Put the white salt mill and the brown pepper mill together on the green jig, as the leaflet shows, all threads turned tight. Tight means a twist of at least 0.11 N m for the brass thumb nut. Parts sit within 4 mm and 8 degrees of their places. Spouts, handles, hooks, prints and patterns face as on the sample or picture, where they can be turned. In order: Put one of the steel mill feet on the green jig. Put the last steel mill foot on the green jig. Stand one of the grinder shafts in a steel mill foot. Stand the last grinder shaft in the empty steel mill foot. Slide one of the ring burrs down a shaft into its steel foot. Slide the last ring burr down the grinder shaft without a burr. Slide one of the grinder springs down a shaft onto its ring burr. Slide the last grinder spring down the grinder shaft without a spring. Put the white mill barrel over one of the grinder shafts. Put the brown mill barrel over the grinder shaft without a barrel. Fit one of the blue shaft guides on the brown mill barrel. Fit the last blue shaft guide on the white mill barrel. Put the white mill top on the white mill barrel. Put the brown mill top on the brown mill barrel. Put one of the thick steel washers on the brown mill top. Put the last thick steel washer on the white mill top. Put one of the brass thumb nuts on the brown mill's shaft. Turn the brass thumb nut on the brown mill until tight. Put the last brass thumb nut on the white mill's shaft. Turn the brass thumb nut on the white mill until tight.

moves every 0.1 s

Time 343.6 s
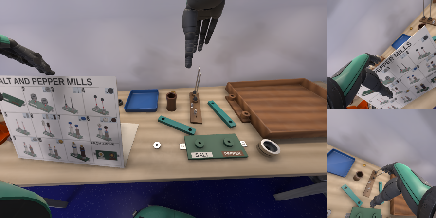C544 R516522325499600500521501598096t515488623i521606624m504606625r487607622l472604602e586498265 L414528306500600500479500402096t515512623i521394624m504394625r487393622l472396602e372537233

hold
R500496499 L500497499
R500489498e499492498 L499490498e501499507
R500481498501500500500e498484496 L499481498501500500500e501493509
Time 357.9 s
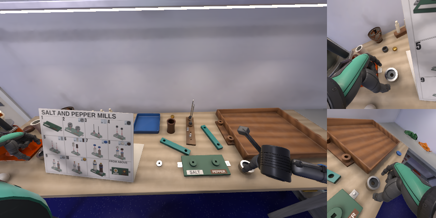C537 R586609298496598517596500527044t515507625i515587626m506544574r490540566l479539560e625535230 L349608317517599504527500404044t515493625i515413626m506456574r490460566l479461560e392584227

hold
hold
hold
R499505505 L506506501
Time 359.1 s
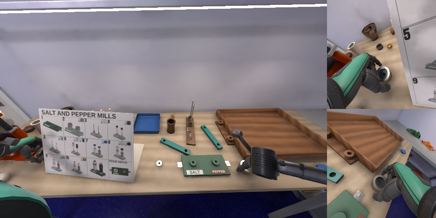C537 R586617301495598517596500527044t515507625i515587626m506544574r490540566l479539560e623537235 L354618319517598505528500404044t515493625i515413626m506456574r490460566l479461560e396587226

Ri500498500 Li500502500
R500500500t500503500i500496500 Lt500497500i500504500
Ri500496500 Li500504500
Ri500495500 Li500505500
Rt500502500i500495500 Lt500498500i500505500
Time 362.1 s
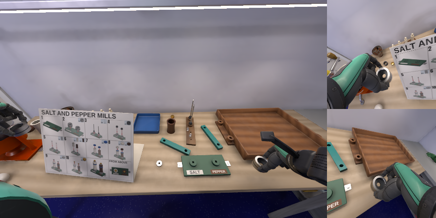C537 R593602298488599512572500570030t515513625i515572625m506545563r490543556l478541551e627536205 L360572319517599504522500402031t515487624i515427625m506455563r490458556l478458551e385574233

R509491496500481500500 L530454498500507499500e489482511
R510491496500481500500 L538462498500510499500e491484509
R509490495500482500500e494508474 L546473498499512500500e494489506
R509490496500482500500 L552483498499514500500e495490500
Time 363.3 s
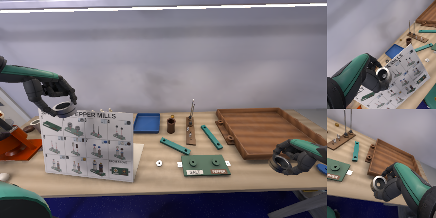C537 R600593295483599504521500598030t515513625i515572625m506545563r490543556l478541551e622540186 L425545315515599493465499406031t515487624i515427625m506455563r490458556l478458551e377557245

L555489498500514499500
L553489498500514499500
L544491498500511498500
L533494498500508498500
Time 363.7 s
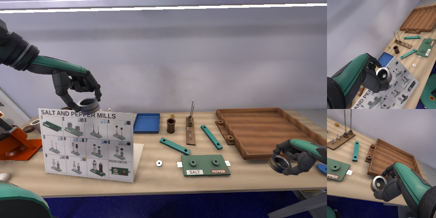C537 R600593295483599504521500598030t515513625i515572625m506545563r490543556l478541551e622540186 L445541314514599490449499414031t515487624i515427625m506455563r490458556l478458551e375544252

L518496499500505498500
Rt502517497
hold
hold
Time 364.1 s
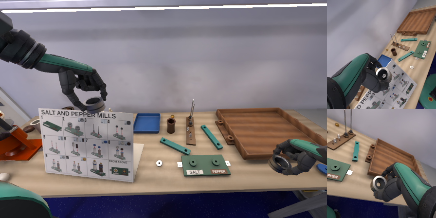C537 R600593295483599504521500598030t516513624i515572625m506545563r490543556l478541551e622540186 L448540314514598490446499416031t515487624i515427625m506455563r490458556l478458551e375540254

hold
hold
B499503505
B496511518
B491522536
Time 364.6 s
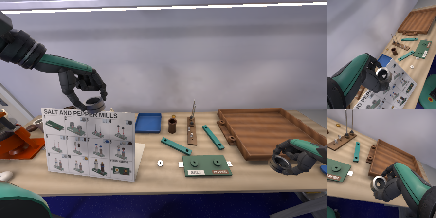C537 R600593295483598504522500598030t516513624i515572625m506545563r490543556l478541551e621540186 L448540314514598490446499416031t515487624i515427625m506455563r490458556l478458551e374541253

B487530550
B485534557
B485534556
L501499499 B488528546
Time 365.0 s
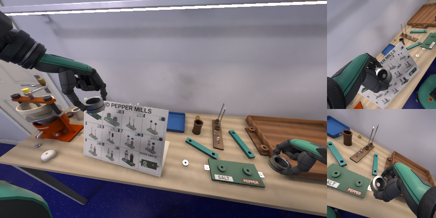C537 R601592295484599504521500598030t516513624i515572625m506545563r490543556l478541551e624540186 L448540314515598490446500416031t515487624i515427625m506455563r490458556l478458551e376541253

B493517530
hold
hold
hold
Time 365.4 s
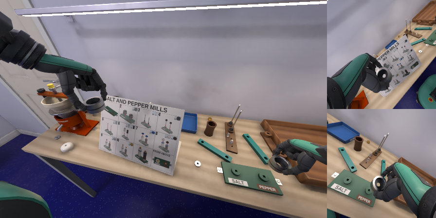C537 R600593295484599504521500598030t516513624i515572625m506545563r490543556l478541551e623540186 L448540314515598490446500416031t515487624i515427625m506455563r490458556l478458551e375541254

L501499500500500501500
hold
hold
hold
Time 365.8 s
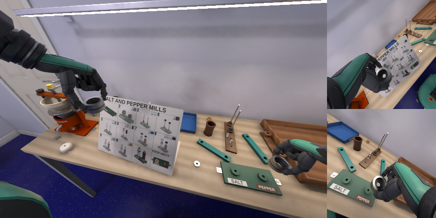C537 R601593295483599504521500598030t516513624i515572625m506545563r490543556l478541551e623540186 L448540314514598490446500416031t515487624i515427625m506455563r490458556l478458551e376540254

hold
hold
hold
R503508497500497500500 Lt500483498r500499500
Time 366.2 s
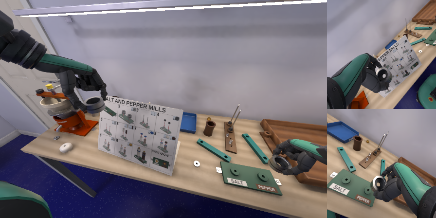C537 R600593295483598504521500598030t516513624i515572625m506545563r490543556l478541551e622540186 L448540314514599490446499416031t515487624i515427625m506455563r490458556l478458551e375540254

R507518495500494500500
R512527493500492500500
R514529492500490500500
R513526492500491500500
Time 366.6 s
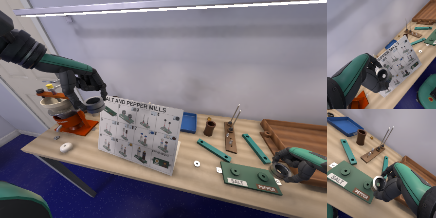C537 R604602293483599502512500599030t516513624i515572625m506545563r490543556l478541551e622540184 L448540314514598490446500416031t514487624i515427625m506455563r490457556l478458551e375540254

R509518495500494500500
R504509497500497500500
R501503499t500517498
hold
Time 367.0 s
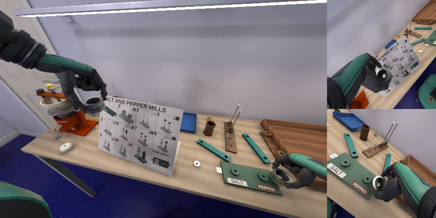C537 R607608291483598501504500600030t516513624i515572625m506545563r490543556l478541551e622540184 L448540314514598490446500416031t514487624i515427625m506455563r490457556l478458551e375540254

R500499500
hold
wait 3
R499499500
hold
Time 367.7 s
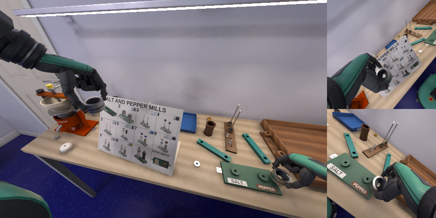C537 R607608291483599501504500600031t515513624i515572625m506545563r490543556l478541551e622540184 L448540314514598490446499416031t514487624i515427625m506455563r490457556l478458551e375540254

hold
hold
R492499502
R485499504
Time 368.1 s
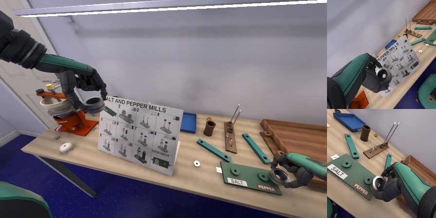C537 R606608291483598501504500600031t515513624i515572625m506545563r490543556l478541551e622540185 L448540314514598490446499416031t514487624i515427625m506455563r490457556l478458551e375540254

R481500505
R481500505
R484501504
R488503502
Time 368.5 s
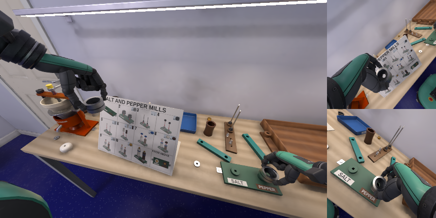C537 R598609293483599501504500600031t515513624i515572625m506545563r490543556l478541551e623539188 L448540314514598490446499416031t514487624i515427625m506455563r490457556l478458551e375540254

R493503501
hold
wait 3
Lt502483498
R501499500
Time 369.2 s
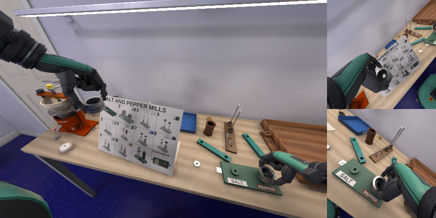C537 R596610293483599501504500600031t515513624i515572625m506545563r490543556l478541551e624539190 L448540314514598490446499416031t514487624i515427625m506455563r490457556l478458551e375540254

hold
hold
hold
R500501500
R500503500
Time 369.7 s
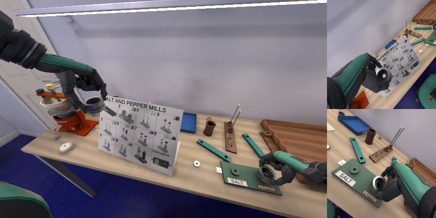C537 R597610294483599501504500600031t515513624i515572625m506545563r490543556l478541551e624539190 L448540314514598490446500416031t515486624i515427625m506455563r490457556l478458551e375540254

R500505499
R500505499
R500505500
R500505500
